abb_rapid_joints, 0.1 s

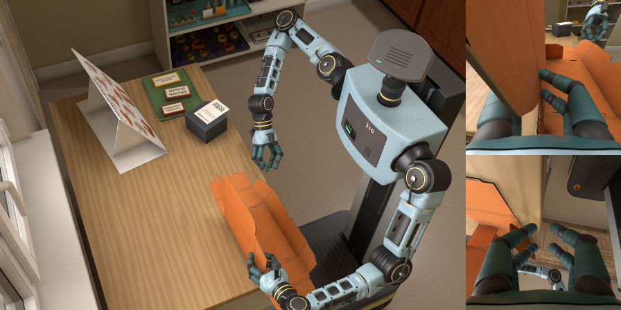R joints 42 92 -78 135 99 -33 -162, 309 -189 50, 13 63 -77, -98 -4 -20, 18, tips 19 -17 131, 19 17 131, -19 17 131, -19 -18 131. L joints 22 22 -7 72 100 -86 0, 514 135 85, 8 -97 -24, -100 -7 -7, 0, tips 19 -1 127, 19 -13 130, -19 -11 132, -19 2 128. Torso joints 664. Base. Camera 900 776 1477, -27 -57 -77, -91 41 1
T_ROB_R: MoveAbsJ [42.3,92.1,-78.3,134.6,99.2,-33.5,-162.0], vmax, fine, tool0;
T_ROB_R: g_MoveTo 17.8;
T_ROB_R: Set_thumb [18.7,-16.8,130.8];
T_ROB_R: Set_index [18.6,17.2,131.5];
T_ROB_R: Set_middle [-18.6,16.7,130.7];
T_ROB_R: Set_ring [-18.6,-17.6,131.4];
T_ROB_L: MoveAbsJ [22.4,22.2,-7.4,71.6,99.6,-86.3,-0.2], vmax, fine, tool0;
T_ROB_L: g_MoveTo 0.0;
T_ROB_L: Set_thumb [19.1,-1.1,126.8];
T_ROB_L: Set_index [18.6,-13.5,129.9];
T_ROB_L: Set_middle [-18.6,-10.6,132.3];
T_ROB_L: Set_ring [-18.6,1.8,127.8];
Set_torso [664.3];
Set_base [0.0,0.0,0.0];

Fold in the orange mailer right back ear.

T_ROB_R: MoveAbsJ [42.2,92.2,-78.3,134.8,99.1,-33.6,-163.3], vmax, fine, tool0;
T_ROB_R: g_MoveTo 17.5;
T_ROB_R: Set_thumb [18.7,-17.2,131.3];
T_ROB_R: Set_index [18.6,17.1,131.5];
T_ROB_R: Set_middle [-18.6,16.8,130.7];
T_ROB_R: Set_ring [-18.6,-17.6,131.7];
T_ROB_L: MoveAbsJ [22.7,22.2,-8.1,70.5,98.6,-86.3,-0.1], vmax, fine, tool0;
T_ROB_L: Set_thumb [18.1,-14.9,118.0];
T_ROB_L: Set_index [18.6,17.3,111.3];
T_ROB_L: Set_middle [-18.6,24.5,107.8];
T_ROB_L: Set_ring [-18.6,-22.0,111.3];
Set_torso [663.5];
Set_base [-0.1,-0.1,0.0];
